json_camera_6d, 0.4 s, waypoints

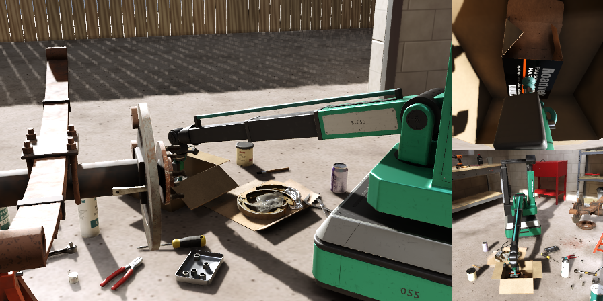R -193 126 2211, 0 94 34, -88 -16 45, 0. Camera 916, -1 -94 -34
{"arm": {"position": [-0.193, 0.126, 2.211], "rotation": [-0.482, 0.297, -0.824, -0.876, -0.162, 0.454], "gripper": 0.000}}

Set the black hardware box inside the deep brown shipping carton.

{"arm": {"position": [-0.193, 0.126, 2.211], "rotation": [-0.482, 0.296, -0.825, -0.876, -0.162, 0.454], "gripper": 0.040}}
